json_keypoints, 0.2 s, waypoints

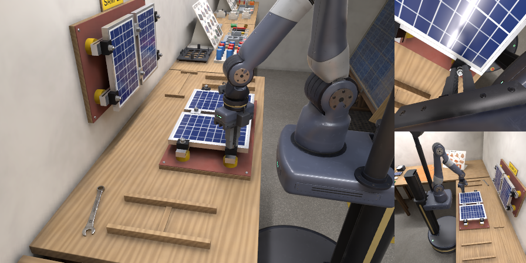R 317 90 95, 1 0 -100, -64 -77 0, 12. Base. Camera 258 873 604, 17 -84 -52, -98 -21 1
{"arm": {"points": [315.5, 90.7, 214.5, 326.8, 102.8, 94.6, 306.3, 78.2, 94.5]}, "base": [0.0, 0.0, 0.000]}

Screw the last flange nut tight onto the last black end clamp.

{"arm": {"points": [315.6, 90.0, 214.3, 325.9, 94.0, 94.4, 307.5, 86.3, 94.2]}, "base": [-0.1, 0.0, 0.000]}
